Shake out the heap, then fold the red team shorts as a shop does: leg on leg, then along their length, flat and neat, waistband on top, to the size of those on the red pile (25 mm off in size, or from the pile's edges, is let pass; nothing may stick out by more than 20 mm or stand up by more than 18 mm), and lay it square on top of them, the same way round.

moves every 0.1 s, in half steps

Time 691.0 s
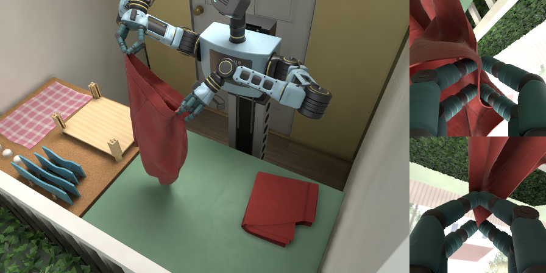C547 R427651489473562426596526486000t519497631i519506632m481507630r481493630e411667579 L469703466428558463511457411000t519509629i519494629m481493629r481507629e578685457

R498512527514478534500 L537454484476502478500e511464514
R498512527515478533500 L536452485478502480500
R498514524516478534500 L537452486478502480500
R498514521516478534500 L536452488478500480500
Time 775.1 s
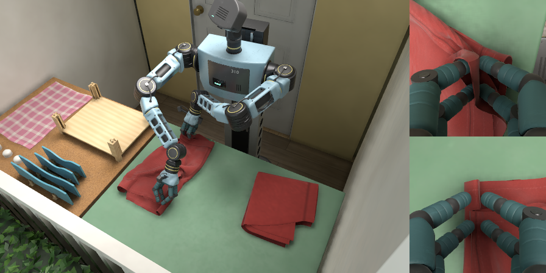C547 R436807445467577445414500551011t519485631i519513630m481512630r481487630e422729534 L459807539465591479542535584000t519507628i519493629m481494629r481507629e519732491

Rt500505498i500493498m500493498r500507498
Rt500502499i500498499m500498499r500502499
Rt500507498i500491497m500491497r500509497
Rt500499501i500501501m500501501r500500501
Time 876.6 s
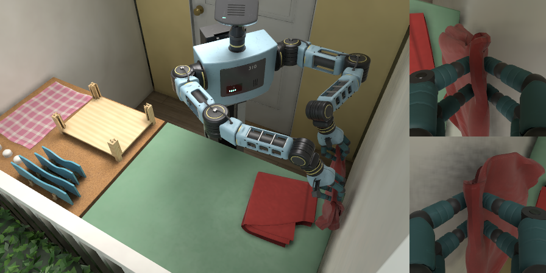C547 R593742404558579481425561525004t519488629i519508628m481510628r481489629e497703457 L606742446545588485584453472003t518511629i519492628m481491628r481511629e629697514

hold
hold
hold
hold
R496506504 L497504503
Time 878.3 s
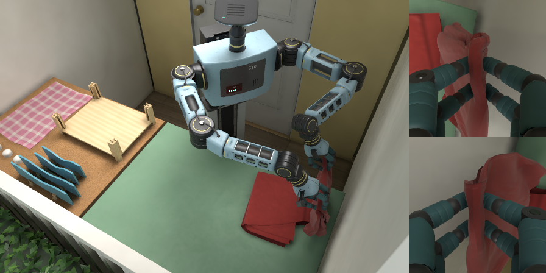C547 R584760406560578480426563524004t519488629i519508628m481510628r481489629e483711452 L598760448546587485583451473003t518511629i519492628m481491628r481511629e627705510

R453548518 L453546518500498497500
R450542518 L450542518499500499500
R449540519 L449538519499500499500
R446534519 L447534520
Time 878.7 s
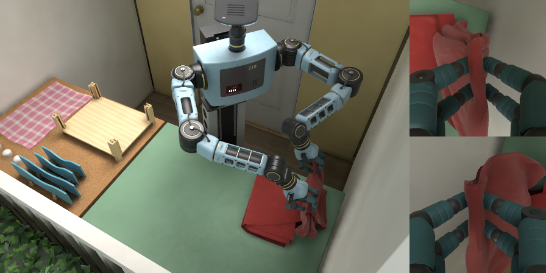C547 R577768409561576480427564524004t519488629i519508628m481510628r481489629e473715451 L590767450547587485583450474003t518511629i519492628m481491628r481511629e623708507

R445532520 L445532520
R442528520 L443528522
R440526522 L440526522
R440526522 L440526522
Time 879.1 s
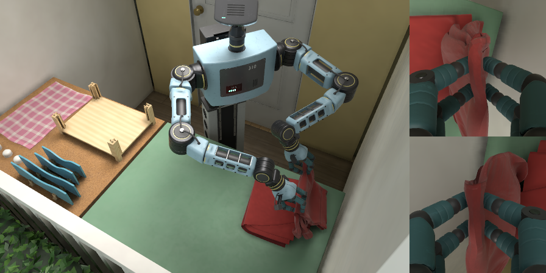C547 R568773412561576480427564524004t519488629i519508628m481510628r481489629e464716451 L582772453548587485582450473003t518511629i519492628m481491628r481511629e619712503

R440528522 L443528522
R443530522e450504506 L445530520
R445532520 L446532519
R449536519 L447536520
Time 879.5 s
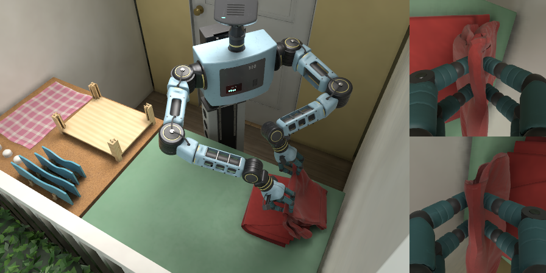C547 R559777414561576480427565524004t519488629i519508628m481510628r481489629e455717452 L573777456548587485582450473003t518511629i519492628m481491628r481511629e613715500

R449538519 L450538520
R453538518 L453538518
R457536516 L457536516
R463534514 L464534515
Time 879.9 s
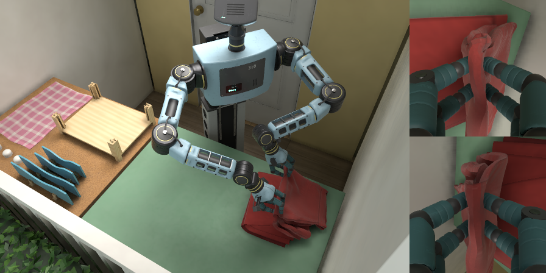C547 R552783417561576480427564524004t519488629i519508628m481510628r481489629e449719453 L565783458548587485582450473003t518511629i519492628m481491628r481511629e607719497

R470528512 L469530514
R474524511 L474524511
R481518510 L481518510
R487512507
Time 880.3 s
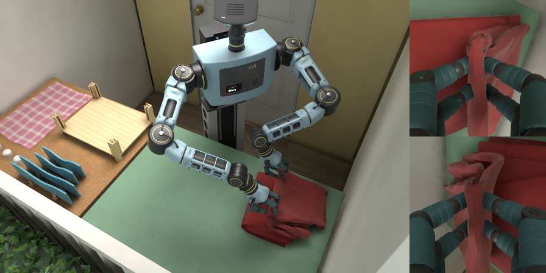C547 R547788418561576480427564524004t519488629i519508628m481510628r481489629e446720455 L561787460548587485582450473003t518511629i519492628m481491628r481511629e603722496

L494506506
L499502504
hold
hold
R496502504 L496502504
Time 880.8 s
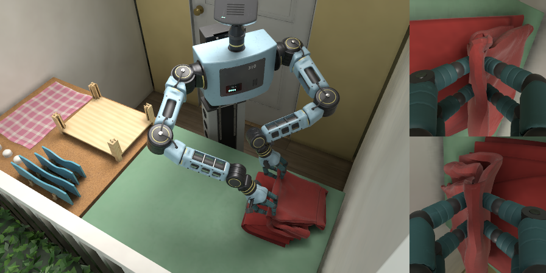C547 R546789418561577480427564524004t519488629i519508628m481510628r481489629e445721455 L560788460548587485583450473003t518511629i519492628m481491628r481511629e603722496

R490508507 L491508506
R484516510 L484516510
R476522512 L476522512
R470528515 L470528515499500499500
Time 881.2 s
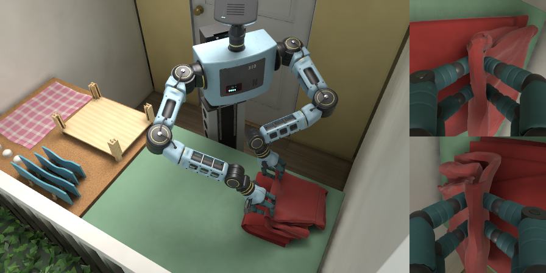C547 R545791419561577480427564524004t519488629i519508628m481510628r481489629e444721456 L558790461548587485582450473003t518511629i519492628m481491628r481511629e601724496

R466532516 L467532515
R463534516 L463536516
R463536516 L463538516499502501500
R463536516 L463538516
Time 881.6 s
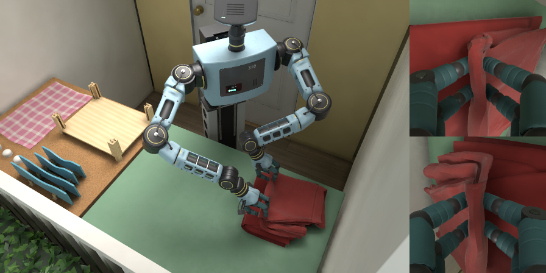C547 R539796421561577480427564524004t519488629i519508628m481510628r481489629e440723458 L553796463548586485582449473003t518511629i519492628m481491628r481511629e596727495

R463536516m500472483e481506510 L463538516
R467534515499500501500e484508510 L466536516
R469532514t499520490r500530481e486504508 L469532514
R474526511 L474526511
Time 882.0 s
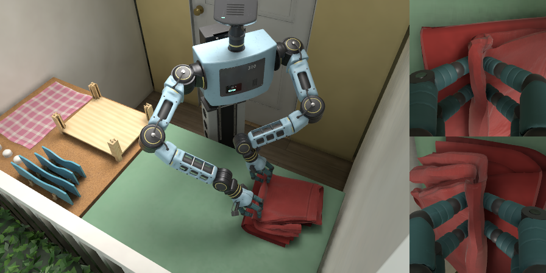C547 R534802423561577480427564524004t519488629i519508628m481510628r481489629e437724459 L547802465548586484582450473003t518511629i519492628m481491628r481511629e591731495

R480520508 L480520508
R487512507 L487512507
hold
hold
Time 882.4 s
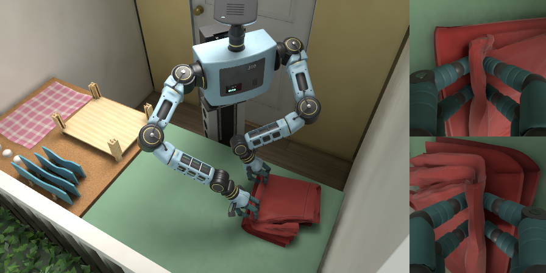C547 R531804424561577480427564524004t519488629i519508628m481510629r481489629e435725460 L545804466548586484582450473003t518511629i519492628m481491629r481511629e588732495

Lt501481491
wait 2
Lr500470481
hold
R499500504 L498502507
R496502507 L496504510
R491504511 L490506513501498501500
R489506511 L488508514
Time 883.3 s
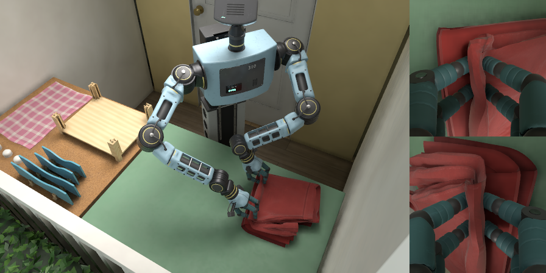C547 R530805424561577480427564524004t519488629i519508628m481510629r481489629e435725461 L544805466548586484582450473003t518510629i519491629m481491629r481511629e587733496

R489506511 L490508513
L493506510i500528482
Lm500529482
R499500504500498500500
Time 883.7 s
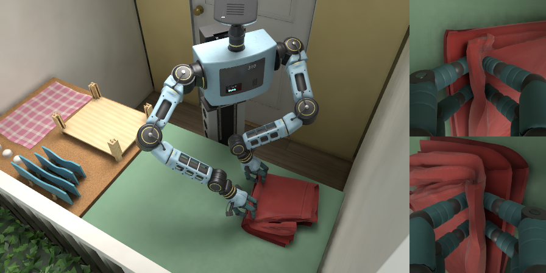C547 R529806425561577480427564524004t519488629i519509628m481510629r481489629e434725461 L543805467548586484582450473003t518510629i519491629m481491629r481511629e586733496

hold
hold
hold
hold
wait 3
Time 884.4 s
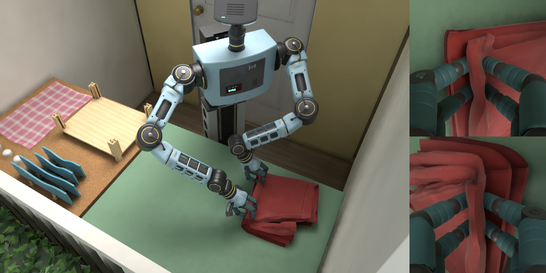C547 R529806425561576480427564524004t519488629i519509628m481510629r481489629e433725461 L543805467548586484582450473003t518510629i519491629m481491629r481511629e586734496

hold
R499494504t500516493i500478488m500476487r500525486 L500500506t500486494i500522488m500522487r500476487
R496492504t500514494i500481490m500479489r500523488 L500498506t500488495i500519490m500519490r500479490
R494490506t500510496i500487494m500485493r500517492 L497496506t500492497i500513493m500514493r500485493
R493492504500500503500t499500500i500499500m500498499r500503499 L494496506500500503500t501501500i500500499m500501499r500498499
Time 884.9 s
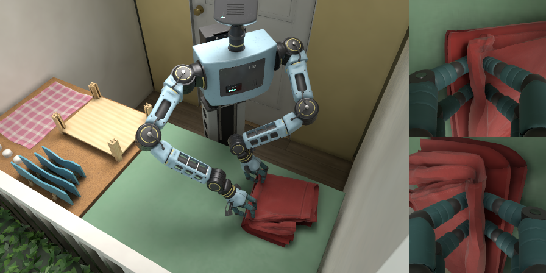C547 R528805426561577480427564524005t519488629i519509628m481510629r481489630e433725461 L542805467548587485582450473004t518511629i519490629m481490629r481512630e586733496

R491492506501500504500t499494502i500509503m500508502r500493502 L493496507t501508502i500491502m500491502r500507501
R491492506501500504500t500491502i500513503m500512502r500490502 L491496506t500510502i500489502m500488502r500510502
R491492506501500507500t500491501i500513502m500512501r500489501 L491496506501500501500t500510501i500488501m500488501r500510501
R494492506 L491496506501500501500t500509501m500491501r500508501
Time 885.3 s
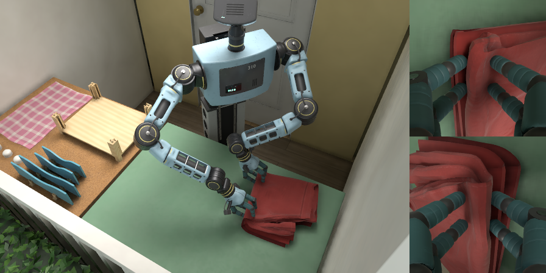C547 R526804426559578481425562524027t519478631i519522631m481522631r481478632e432724462 L541805468547587485583451473027t519522631i519479631m481478631r481521631e586733496

R494494506501500507500t500496500 L493496507501500504500t500507500i500493500m500495500
R493494507t500496500i500504500m500504500r500496500 L494496506i500495500m500496500r500504500
R491494506503500506500 L493496504t500501500i500497500
R491494506t500496500i500504500m500504500r500495500 L493496504t500502500i500496500m500496500r500504500
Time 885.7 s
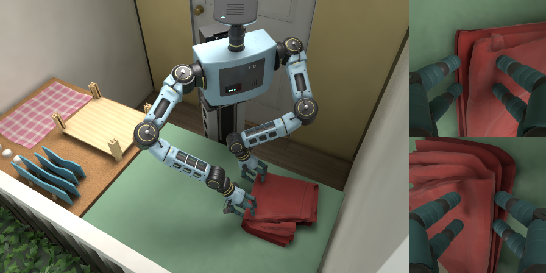C547 R525803427557580481424560525036t519474631i519526632m481526631r481474632e431723462 L540804469545588485584452473038t519527631i519473631m481474631r481526631e585734496

R491496506503500506500t500497500 L491494506
R494496506t500495500i500505500m500505500r500495500 L491494506501500501500t500504500i500496500m500495500r500505500
R494494506500500506500 L491494506
R494494506500500506500 L493496504500500503500
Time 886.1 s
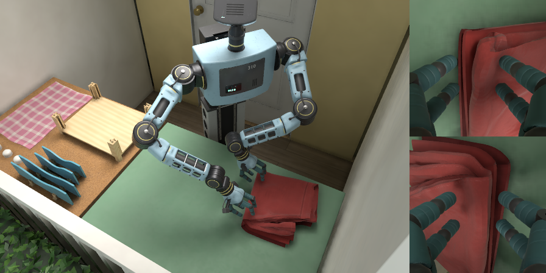C547 R524803427555582482422557525046t519469631i519531631m481531631r481469632e431722462 L538803469545588486584453472045t519531631i519470631m481469631r481530631e585734495

hold
L497498503i500499500
R500500503501500501500
R500500503
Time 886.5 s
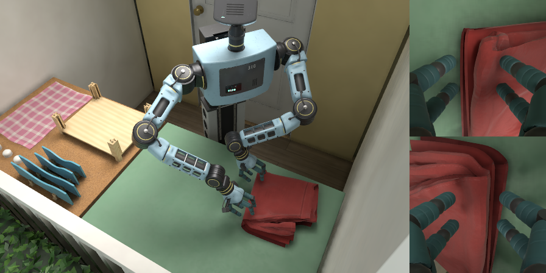C547 R523802427553583482421556525047t519468631i519531631m481531631r481469631e431722462 L537803469544588486584453473046t519531631i519469631m481469631r481531631e584734495

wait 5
L503500503
hold
hold
hold
R499480501t500489500i500512500m500512500r500488500 L499482504t500512500i500488500m500488500r500512500
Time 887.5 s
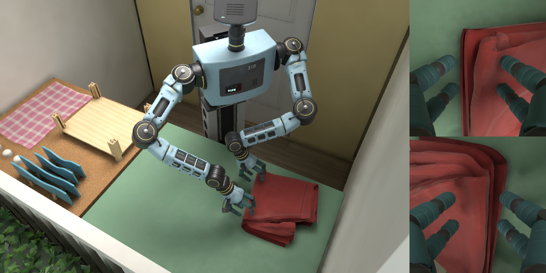C547 R523803427553583483421556526047t519468631i519531631m481531631r481469631e431722462 L538803469544588486584453473046t519531631i519469631m481469631r481531631e585734495

R496458501 L497462506
R493434496t500491500 L497436508e507470487
R492416491 L500420511
R492408483500500503500 L504408513e514452483
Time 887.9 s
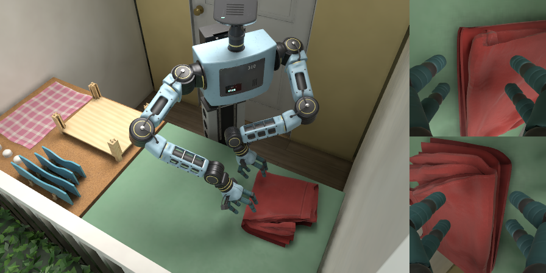C547 R522795427553583482421556526069t519457631i519542632m481542631r481458632e428718463 L537796470544589485584454473069t519543631i519458631m481458631r481542631e586730494

R492404474501500504500 L508404514e514434480
R496404465501500504500 L512404519e516418479
R498408458501500504500e504462490 L515406521501500499500e516406482
R501418455 L517416523e514408486
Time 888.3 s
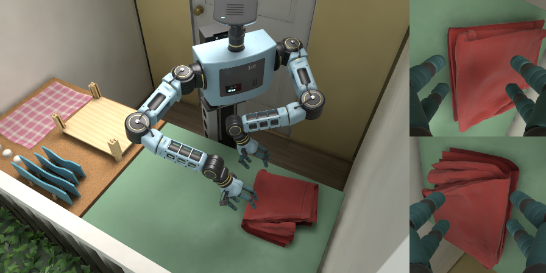C547 R521780421552584483420554526070t519457631i519543631m481543631r481457632e426713463 L538781472544589485584454473069t519543631i519457631m481457631r481543631e589719491

R502434459500500503500 L517430523e514418492
R502456473 L512454516e510442496
L508474511
hold
